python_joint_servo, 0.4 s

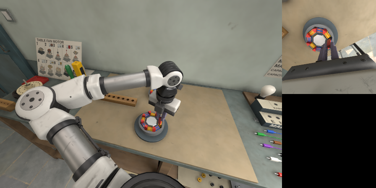R joints -71 102 73 133 70 94 -44, 571 9 132, 1 1 -100, -37 -93 -1, 12. Torso joints 605. Base. Head 14 43. Camera 251 20 553, 71 18 -68, 24 -97 0
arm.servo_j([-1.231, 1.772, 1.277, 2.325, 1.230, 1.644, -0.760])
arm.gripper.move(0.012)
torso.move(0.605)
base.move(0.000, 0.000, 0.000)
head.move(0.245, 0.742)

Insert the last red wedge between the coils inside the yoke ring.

arm.servo_j([-1.223, 1.767, 1.287, 2.327, 1.235, 1.636, -0.763])
arm.gripper.move(0.000)
head.move(0.244, 0.742)
